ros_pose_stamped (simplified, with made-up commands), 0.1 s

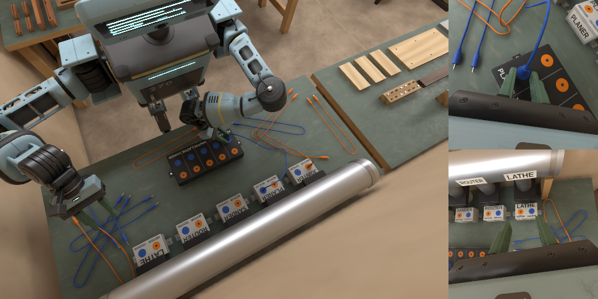R 529 -355 290, 61 10 -78, 16 -99 0, 46. L 357 113 63, 43 53 -73, 78 -63 0, 27. Base. Camera 725 -95 935, -34 19 -92, 45 89 2
right_pose: {position: {x: 0.5285, y: -0.3553, z: 0.2900}, orientation: {x: -0.941, y: -0.078, z: -0.328, w: 0.027}}
right_gripper: {position: 0.0463}
left_pose: {position: {x: 0.3575, y: 0.1135, z: 0.0629}, orientation: {x: -0.839, y: -0.400, z: -0.334, w: 0.157}}
left_gripper: {position: 0.0266}
base: {forward: 0.0000, left: 0.0000, turn_left: 0.000}

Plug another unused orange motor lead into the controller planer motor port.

right_pose: {position: {x: 0.5284, y: -0.3553, z: 0.2901}, orientation: {x: -0.941, y: -0.078, z: -0.328, w: 0.027}}
left_pose: {position: {x: 0.3496, y: 0.1096, z: 0.0729}, orientation: {x: -0.862, y: -0.352, z: -0.338, w: 0.139}}
